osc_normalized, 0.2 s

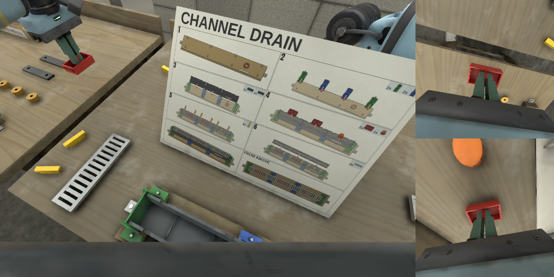R 625 -254 29, 13 17 -98, -79 62 0, 5. L 683 369 109, 0 0 -100, -92 40 0, 5. Base. Head 0 56. Camera 205 0 415, 56 0 -83, 0 -100 0

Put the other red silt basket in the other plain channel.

[-0.067, -0.061, 0.135, 0.001, 0.001, 0.097, 1.00, -0.130, -0.107, 0.044, 0.000, 0.000, -0.125, 1.00, 0.001, -0.002, 0.000, 0.000, 0.000]
